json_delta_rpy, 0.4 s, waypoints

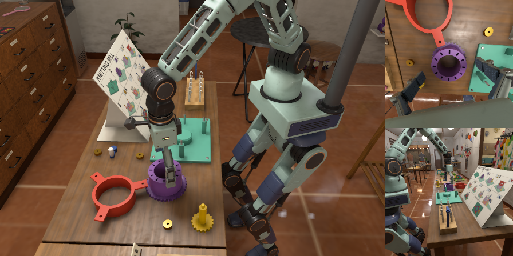R 513 181 943, 0 0 -100, -1 -100 0, 138. Base. Camera 617 771 1573, -24 -74 -63, -95 30 0

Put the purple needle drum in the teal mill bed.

{"arm": {"position": {"x": -0.5, "y": -0.4, "z": -24.5}, "rotation": {"roll": 0.0, "pitch": 0.1, "yaw": 0.0}, "grip": 0.88}}
